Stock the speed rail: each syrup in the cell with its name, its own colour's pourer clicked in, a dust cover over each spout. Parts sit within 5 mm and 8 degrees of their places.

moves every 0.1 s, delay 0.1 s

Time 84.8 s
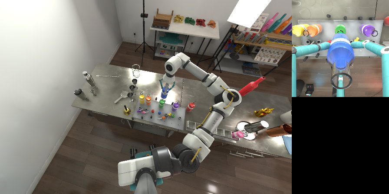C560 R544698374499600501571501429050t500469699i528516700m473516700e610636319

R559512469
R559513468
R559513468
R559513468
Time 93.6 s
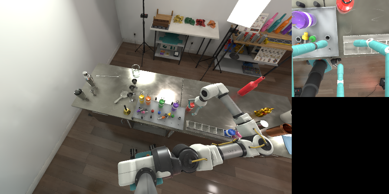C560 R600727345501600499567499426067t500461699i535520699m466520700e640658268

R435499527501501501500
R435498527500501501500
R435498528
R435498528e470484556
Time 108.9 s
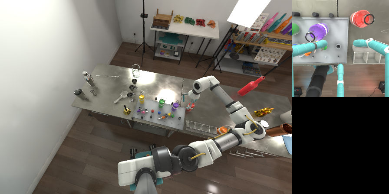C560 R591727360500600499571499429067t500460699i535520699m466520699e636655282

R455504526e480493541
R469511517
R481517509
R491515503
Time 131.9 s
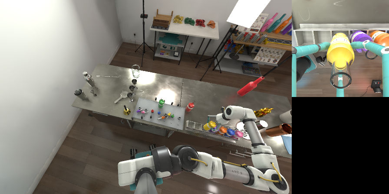C560 R642744316500600500570500429050t500468699i527516699m473515699e638662227

hold
R497504500
R497510500500500499500
R497517500
R498519499
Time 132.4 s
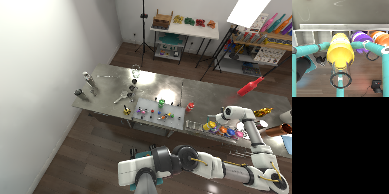C560 R642745317500600500570500429050t500468699i527516699m473515699e638662228

R498526499e501505506
R499531499e501506508
R499529499e502504510
R499522500e502502509
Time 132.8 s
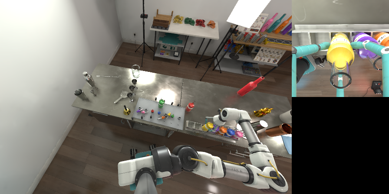C560 R642755317500600500570500429050t500468699i527516699m473515699e638663229

R498512499e501502505
Rm516491495e500504503
hold
hold
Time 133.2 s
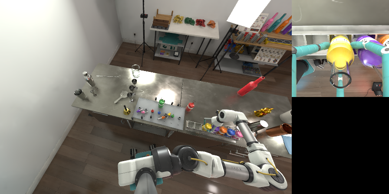C560 R641761316500600500570500429050t500468699i528516699m473515699e638663230

hold
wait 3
R499497498
hold
hold
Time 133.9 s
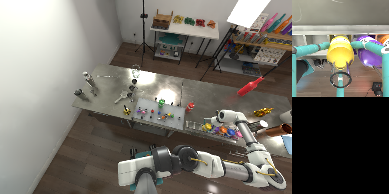C560 R642761316500600500570500429050t500468699i528515699m473516699e638663230

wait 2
Rt500506499i492496498m508495498
R498496499t500501500i500500501m500500501
R498495499t500499500i501501500m499501500
R498492499t500498500i501501500m499501500
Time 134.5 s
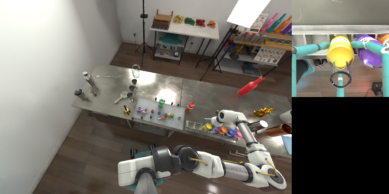C560 R642761316501600500570500429053t500468699i529516700m472516700e638663230

R499487499t500498500i501501499m499501499
R499478499t500497500i502501500m498501500
R499463500t500495500i505504500m494503500
R498448500t500495500i504503500e499496495
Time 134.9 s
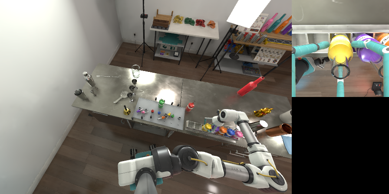C560 R642756316500600500570500429058t500465699i531517699m470518700e638663229

R497437503e500495499
R495433507e501498504
R491441516
R485453526
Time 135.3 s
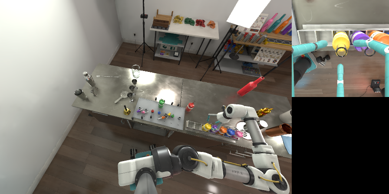C560 R641737318501600501570500429067t500460699i535520699m466520700e638662228

R479472540
R474487551e508496556
R470501559
R468509562500499500500
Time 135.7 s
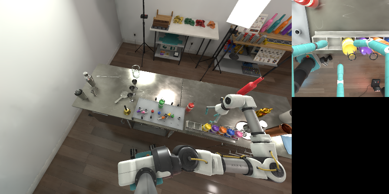C560 R635728331500600500570500429067t500460699i535520699m466520700e641660240

R467513563
R467515562
R467515561
R469514560
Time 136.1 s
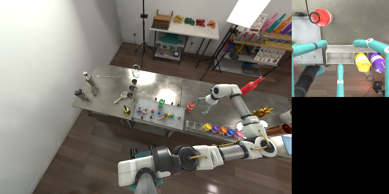C560 R624732352500600499571499429067t500460699i535520699m466520700e641657262

R473512551
R479509539
R486505522
R493501509
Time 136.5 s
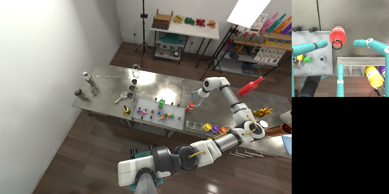C560 R616736369500600499571499429067t500460699i535520699m466520700e637656281

hold
R499498499
hold
hold
R499510499
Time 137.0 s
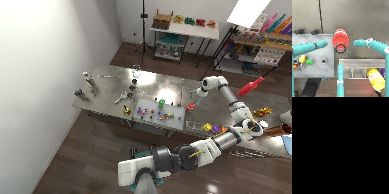C560 R615737371500600500571500429067t500460699i535520699m466520700e636656284

R500522499
R500536499
R500543499
R499545498
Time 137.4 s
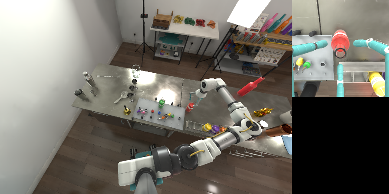C560 R616745371500600500571500429067t500460699i535520699m466520700e636657285

R499544498
R499538498
R499529498
R499517499
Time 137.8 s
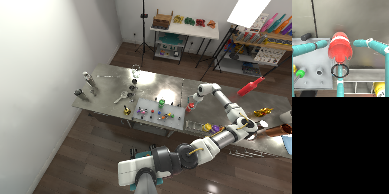C560 R616760371500600500571500429067t500460699i535520699m466520700e634660287

hold
R499501498
hold
hold
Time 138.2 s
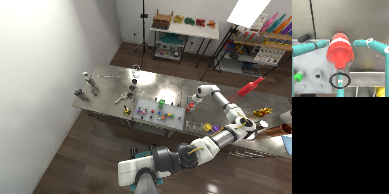C560 R616763371500600500571500429067t500460699i535520699m466520700e634661288

Rt500505500i496498500m504497500
hold
Rt500505500i496498500m505498500
Rt500505500i496498500m505498500
Rt500505500i496498500m505498500
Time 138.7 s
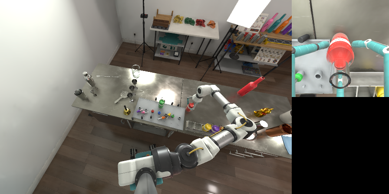C560 R616763371500600500571500429058t500465699i531518699m469517700e634661288

Rt500499500i496498500m504497500
Rt500499500i496497500m500499500
Rt500504499i496498499m504497499
Rt500510498i490495497m511494497
Rt500515497i484491495m517490495
R499493499m517490495
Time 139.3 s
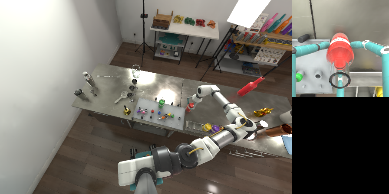C560 R616763371500600500571500429051t500468699i527516699m472516700e634661288

R499482498
R499466498m517490495
R498451497i484491496
R499445492
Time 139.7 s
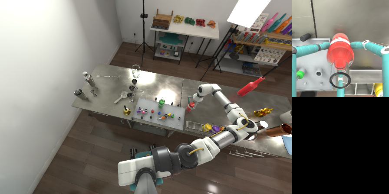C560 R616757370500600500571500429050t500468699i527516699m473516699e634660286

R501450485
R504463473
R507477461
R509488449
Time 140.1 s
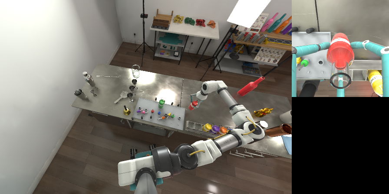C560 R617743365500600500571500429050t500469699i527516699m473516699e637657280

R511495441
R512499436
R512500435499500501500
R512500436
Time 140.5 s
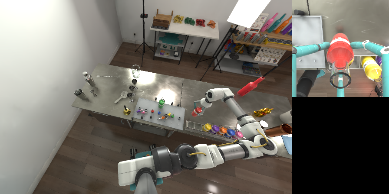C560 R621742346501600501571500429050t500469699i527516699m473516699e640655262

R511500437
R510500443
R508500452
R505499467
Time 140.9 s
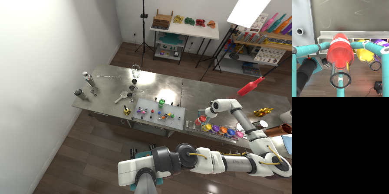C560 R625743327500600500571500429050t500469699i527516699m473517699e641652242

R502498482
hold
hold
hold
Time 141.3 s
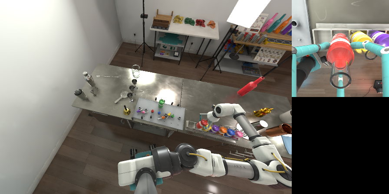C560 R626743320500600500571500429050t500469699i527516699m473517699e640650234

Re499531494
hold
R498500500
R498505501500500499500
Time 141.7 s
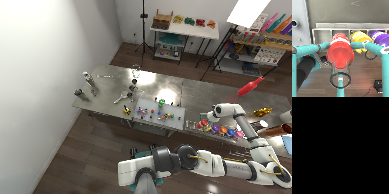C560 R626743320499600500571500429050t500469699i527516699m473517699e639655233

R498510501
R498513501
R498516500
R499519499
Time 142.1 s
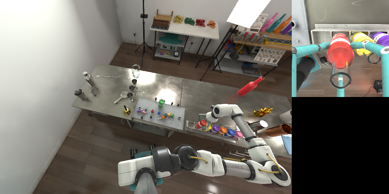C560 R626748321500600500571500429050t500469699i527516699m473517699e640658234

R499523499e501503504
R499525499e501503505
R499524499e501503505
R498519500e501503506
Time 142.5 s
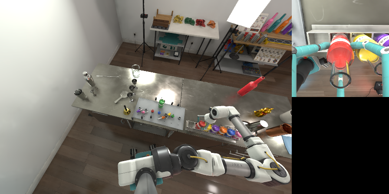C560 R626756321500600500571500429050t500469699i527516699m473517699e640657236

R498512500e501501504
hold
hold
hold
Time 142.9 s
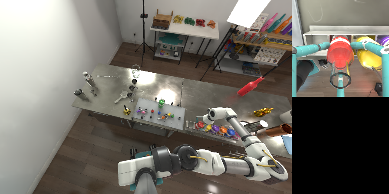C560 R626761321500600500571500429050t500469699i527516699m473517699e640658238

Rt500509498i488494497m513492497
R499496499t500503499i496498499m504497499
R499495499t500499500i501500500m499500500
R498493499t500499500i501501500m499501500
R498488499t500498500i502501500m499501500
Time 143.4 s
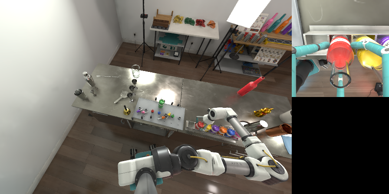C560 R626761321500600500571500429053t500467699i528516699m471517700e640658238

R498481499t500498500i502501500m498501500
R499466499t500495500i505503500m495502500
R498451500t500495500i505503500e498501491
R492441504
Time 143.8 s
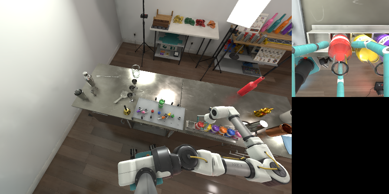C560 R626753321500600500571500429061t500463699i531519699m468519700e640658236

R485439508m498501500
R475446516500500500500i501500500
R464457523
R454471531e505499544
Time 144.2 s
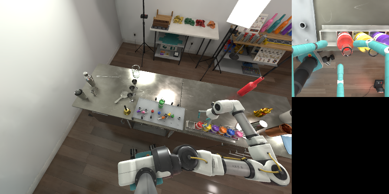C560 R621735325500600501571500429066t500461699i534520699m466520700e640658236

R446483535e503500555
R442492538e501500561
R441496539
R440498539
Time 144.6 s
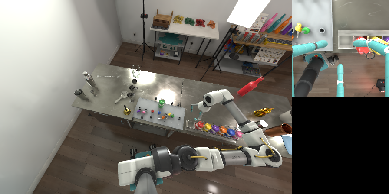C560 R604729336500600500571500429066t500461699i534520699m466520700e641657253

R440498539
R440499539
R440499539
R441499538
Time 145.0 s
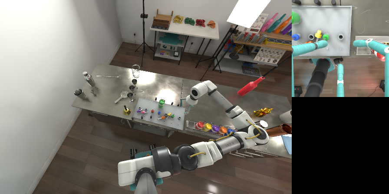C560 R584728350501600500571500429066t500461699i534520699m466520700e638656276

R441498538e474497561
R441498537e470497559
R440498538e467496557
R440498538e463498553
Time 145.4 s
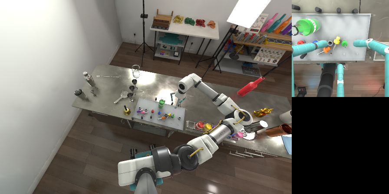C560 R565729363500600500571499429066t500461699i534520699m466520700e629655298

R442498537e461499550
R449501532e463501542
R458505526e469502533
R471513517e479503521
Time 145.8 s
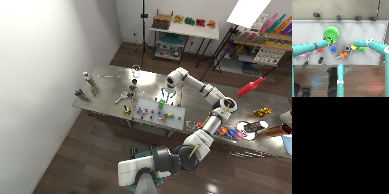C560 R547729375500600500571499429066t500461699i534520699m466520700e616654316

R482518510e488506511
R491515504
hold
hold
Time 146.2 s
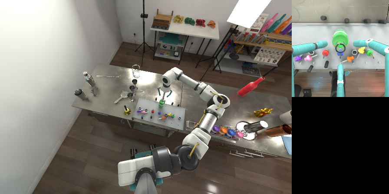C560 R541734379500600500571500429066t500461699i534520699m466520700e610656323

R499500498
hold
hold
hold
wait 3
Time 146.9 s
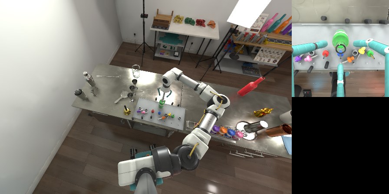C560 R541735379500600500571500429066t500461699i534520699m466520700e610656323

R500510498
R500523498
R501536498
R500543499500501501500
R499546498
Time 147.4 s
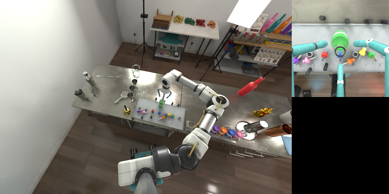C560 R541741379500600500571500429066t500461699i534520699m466520700e609658323

R499545498
R499538499500500500500
R499529499
R499517499
